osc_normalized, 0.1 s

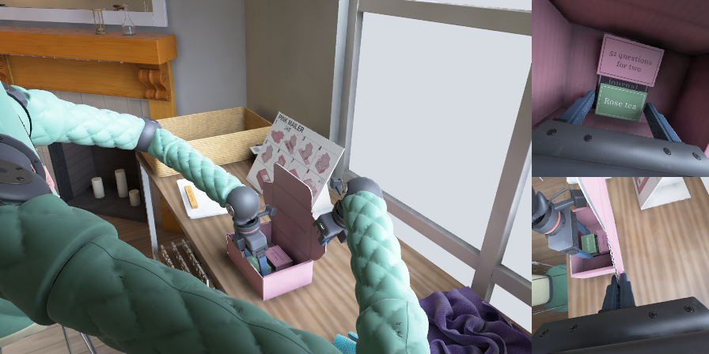R 730 -118 173, 1 54 -84, 100 -1 0, 2. L 623 46 31, 17 -1 -98, -2 -100 0, 87. Base. Camera 157 -824 796, 44 78 -45, 87 -50 0

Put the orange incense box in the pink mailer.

[0.000, 0.000, 0.000, 0.000, 0.000, 0.000, 1.00, 0.003, 0.001, 0.124, 0.000, 0.000, 0.000, -0.57, 0.000, 0.000, 0.000]
